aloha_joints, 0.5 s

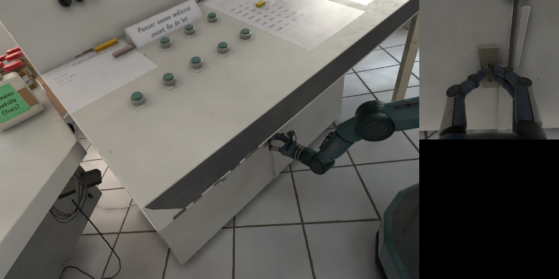R joints 46 -73 100 54 30 -68 78, 698 62 335, 100 0 -1, 0 -100 0, 14, tips 0 -14 122, 10 14 123, -10 14 123. Torso joints 186. Camera 151 626 1025, 69 -37 -62, -62 -74 -25
[0.798, -1.277, 1.753, 0.951, 0.523, -1.180, 1.358, 0.13, 0.000, -0.014, 0.122, 0.010, 0.014, 0.123, -0.010, 0.014, 0.123, 0.186]

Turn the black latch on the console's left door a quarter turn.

[0.799, -1.277, 1.753, 0.950, 0.523, -1.180, 1.358, 0.00, 0.000, 0.015, 0.107, 0.010, -0.010, 0.113, -0.010, -0.010, 0.113, 0.186]
